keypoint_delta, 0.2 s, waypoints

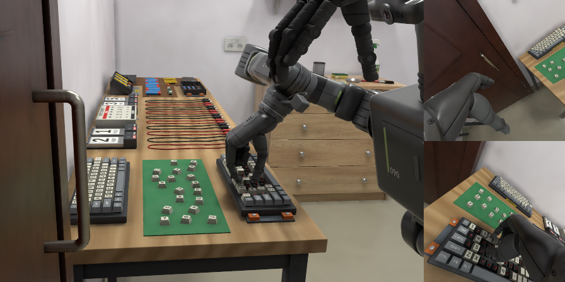R 85 337 872, 7 100 -1, -99 7 -11, 10, tips 15 28 125, 15 63 124, 7 43 74, -10 41 65, -22 40 59. L 134 66 523, 0 100 0, 99 0 16, 96, tips 15 12 123, 21 -106 124, 4 -106 125, -13 -107 122, -28 -104 102. Base. Camera 387, 1 29 96, 100 -4 0

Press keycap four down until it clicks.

R501511499509497504501500503t500499500i500503501m500500500r500500500l501500500 L499501500500499499500499499 B500500500
